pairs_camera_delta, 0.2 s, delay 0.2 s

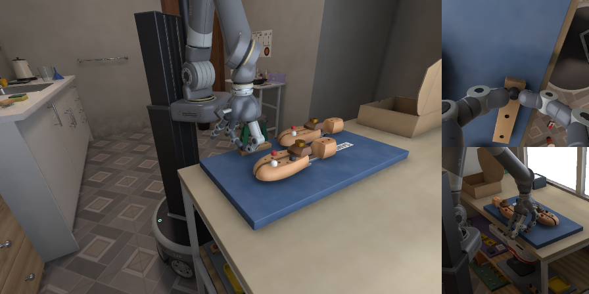R 71 3 671, 5 90 44, -60 -32 73, 10, tips 0 -19 158, 30 124 157, 0 14 160, -30 119 162. Base. Camera 343, -5 -90 -43

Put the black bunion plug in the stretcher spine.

position x=+0 y=+0 z=+0 grip=-10 thumb thumb_x=+0 thumb_y=+2 thumb_z=-2 index index_x=+0 index_y=-7 index_z=+6 middle middle_x=+0 middle_y=-5 middle_z=-3 ring ring_x=+0 ring_y=-2 ring_z=+2 | base forward=+0 left=+0 turn_left=+0.0
